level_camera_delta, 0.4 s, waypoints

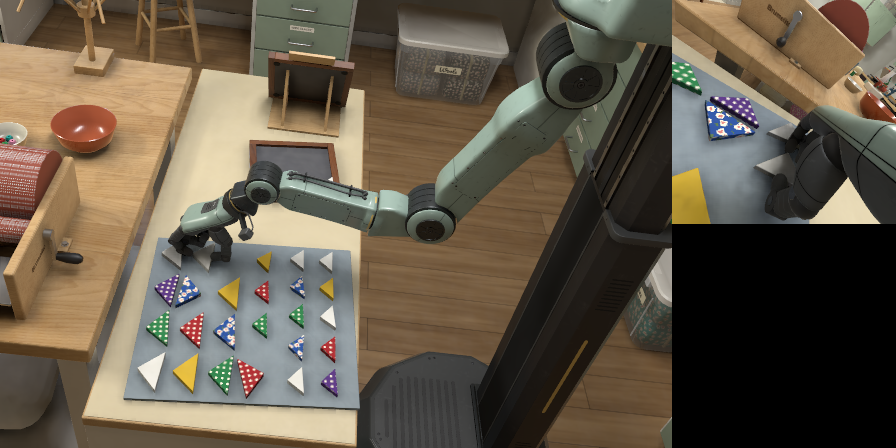R -153 1156 1086, 0 100 0, -99 0 14, 23, tips 22 26 129, 23 84 131, 8 52 89, -13 48 79. Base. Camera 1169, 9 68 73, 99 -13 0

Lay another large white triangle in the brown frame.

R500501500500500500484t500504499i500496498m500500493r500500494 B500500500
